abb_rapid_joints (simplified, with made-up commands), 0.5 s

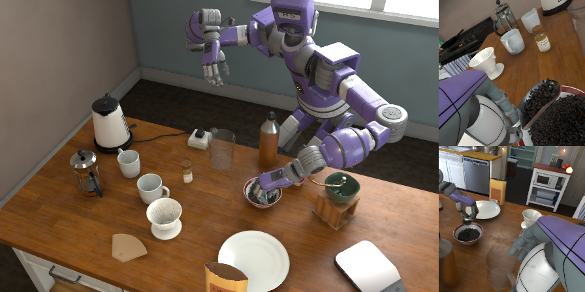R joints 107 36 -41 121 -89 88 -129, 411 -11 301, -26 34 -91, 79 61 0, 60, tips 15 9 124, 21 84 126, 4 85 126, -12 84 122. L joints 121 90 -99 100 110 -44 -26, 487 398 92, 4 -11 -99, -88 46 -9, 5, tips 15 -37 124, 21 -56 125, 3 -57 125, -12 -52 121. Torso joints 368. Camera 1068 1094 1121, -37 -64 -67, -86 50 -1
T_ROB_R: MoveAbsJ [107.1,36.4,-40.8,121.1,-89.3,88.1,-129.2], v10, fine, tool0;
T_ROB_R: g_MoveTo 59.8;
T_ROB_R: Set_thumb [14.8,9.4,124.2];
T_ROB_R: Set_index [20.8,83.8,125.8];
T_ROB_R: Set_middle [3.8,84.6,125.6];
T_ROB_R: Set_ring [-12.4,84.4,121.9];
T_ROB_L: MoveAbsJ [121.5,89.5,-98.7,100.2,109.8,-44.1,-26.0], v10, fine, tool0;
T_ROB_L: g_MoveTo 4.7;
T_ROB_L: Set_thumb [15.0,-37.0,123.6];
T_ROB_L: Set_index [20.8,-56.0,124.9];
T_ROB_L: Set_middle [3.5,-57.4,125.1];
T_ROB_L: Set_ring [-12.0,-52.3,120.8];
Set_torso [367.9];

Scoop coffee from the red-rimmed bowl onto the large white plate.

T_ROB_R: g_MoveTo 59.7;
T_ROB_R: Set_thumb [14.9,9.7,124.2];
T_ROB_R: Set_middle [3.8,84.3,125.6];
T_ROB_R: Set_ring [-12.4,83.7,121.8];
T_ROB_L: MoveAbsJ [121.2,88.8,-96.9,95.0,106.1,-43.6,-20.6], v100, fine, tool0;
T_ROB_L: g_MoveTo 0.0;
T_ROB_L: Set_thumb [17.0,-47.2,120.1];
T_ROB_L: Set_index [20.0,-48.5,122.2];
T_ROB_L: Set_middle [4.1,-55.0,124.3];
T_ROB_L: Set_ring [-12.0,-52.4,120.8];
